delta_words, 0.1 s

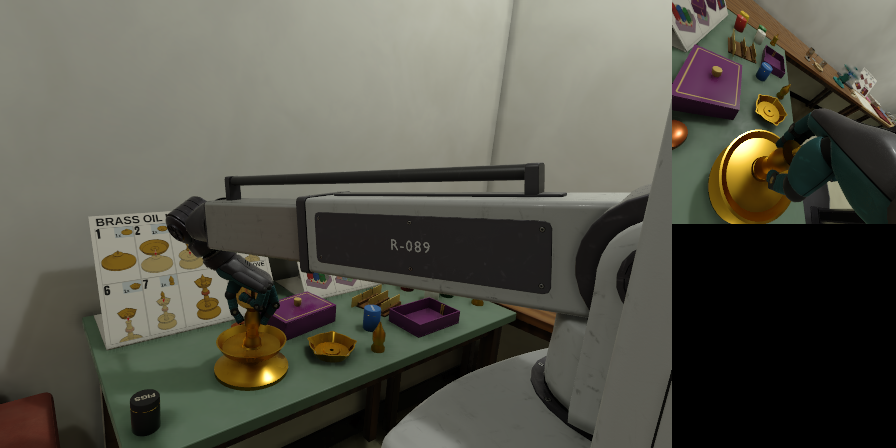R -146 376 765, 0 100 0, 98 0 19, 33, tips 16 23 122, 24 71 123, 5 71 123, -8 29 65, -17 31 56. Base. Camera 493, 1 22 97, 100 -6 0

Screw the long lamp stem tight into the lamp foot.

R up 1 tipaway 1 ccw 27 open 8t499497500i500505500m501505500r499502509l500500510 B500500500
